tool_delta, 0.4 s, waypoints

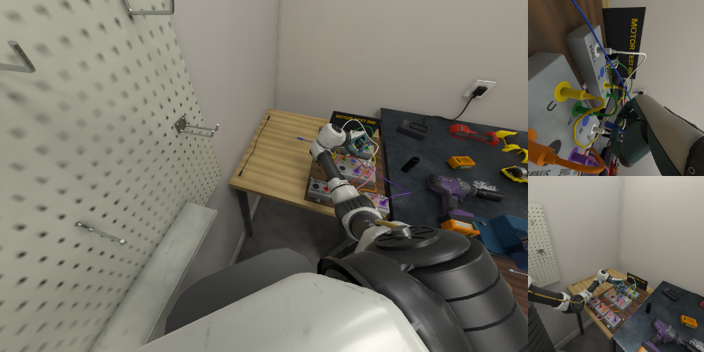R 427 561 534, 73 59 -36, 47 -4 88, 0, tips 19 36 106, 19 56 108, 7 45 63, -10 43 56, -22 42 51. Base. Head -22 53. Camera 666, 0 81 59, 100 0 0

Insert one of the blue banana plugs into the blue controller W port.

R514500512500500500500t500507497i502492496m500501499r500500500l500500499 B500500500
